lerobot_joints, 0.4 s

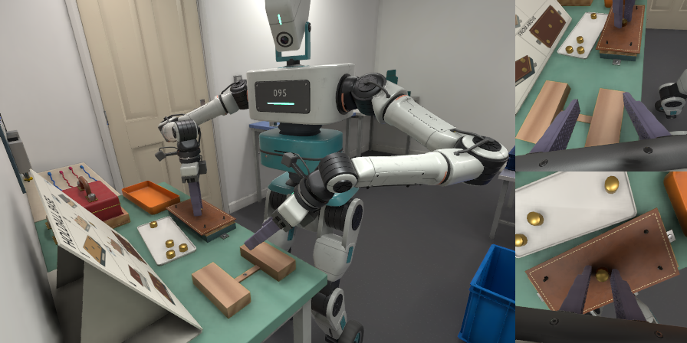R joints 60 44 -68 118 -109 99 112, 388 -174 866, 0 0 -100, -69 -72 0, 34. L joints 42 60 -52 112 -83 58 -44, 433 126 902, 12 -70 -71, -99 -17 0, 76. Torso joints 366. Base. Camera 874 517 1281, -71 -62 -34, -63 77 -7
{"right_j1.pos": 60.5, "right_j2.pos": 44.0, "right_j3.pos": -68.3, "right_j4.pos": 117.7, "right_j5.pos": -108.6, "right_j6.pos": 99.5, "right_j7.pos": 111.7, "right_grip.pos": 27, "left_j1.pos": 42.2, "left_j2.pos": 59.7, "left_j3.pos": -51.5, "left_j4.pos": 112.4, "left_j5.pos": -82.9, "left_j6.pos": 58.4, "left_j7.pos": -43.6, "left_grip.pos": 60, "t1.pos": 365.9, "forward.pos": 0.0, "left.pos": 0.0, "turn_left.pos": 0.0}

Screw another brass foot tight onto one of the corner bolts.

{"right_j1.pos": 65.3, "right_j2.pos": 46.0, "right_j3.pos": -68.8, "right_j4.pos": 114.7, "right_j5.pos": -104.3, "right_j6.pos": 99.2, "right_j7.pos": 73.6, "right_grip.pos": 27, "left_j1.pos": 42.2, "left_j2.pos": 59.7, "left_j3.pos": -51.5, "left_j4.pos": 112.4, "left_j5.pos": -83.0, "left_j6.pos": 58.4, "left_j7.pos": -43.6, "left_grip.pos": 60, "t1.pos": 365.9, "forward.pos": -0.1, "left.pos": 0.0, "turn_left.pos": 0.0}
